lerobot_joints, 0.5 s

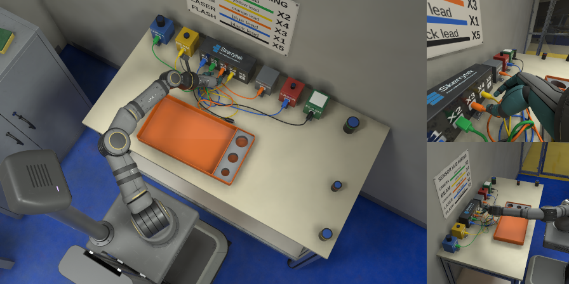R joints -64 68 -69 80 12 37 125, 648 103 88, 69 5 -72, 8 -100 1, 11, tips 13 22 105, 13 56 106, 5 36 62. Torso joints 532. Base. Camera -41 -344 1619, 28 20 -94, 50 -87 -3
{"j1.pos": -64.3, "j2.pos": 67.9, "j3.pos": -69.0, "j4.pos": 79.9, "j5.pos": 12.1, "j6.pos": 37.0, "j7.pos": 124.8, "grip.pos": 14, "thumb_x.pos": 13.2, "thumb_y.pos": 22.5, "thumb_z.pos": 104.6, "index_x.pos": 13.0, "index_y.pos": 56.3, "index_z.pos": 105.6, "middle_x.pos": 5.1, "middle_y.pos": 36.1, "middle_z.pos": 62.0, "t1.pos": 531.9, "forward.pos": 0.0, "left.pos": 0.0, "turn_left.pos": 0.0}

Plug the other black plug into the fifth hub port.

{"j1.pos": -55.3, "j2.pos": 58.1, "j3.pos": -62.2, "j4.pos": 76.3, "j5.pos": 9.6, "j6.pos": 53.6, "j7.pos": 105.5, "grip.pos": 0, "thumb_x.pos": 13.8, "thumb_y.pos": 35.7, "thumb_z.pos": 101.6, "index_x.pos": 14.6, "index_y.pos": 42.1, "index_z.pos": 102.2, "middle_x.pos": 5.1, "middle_y.pos": 36.2, "middle_z.pos": 61.1, "t1.pos": 531.9, "forward.pos": -0.1, "left.pos": -0.2, "turn_left.pos": 0.0}
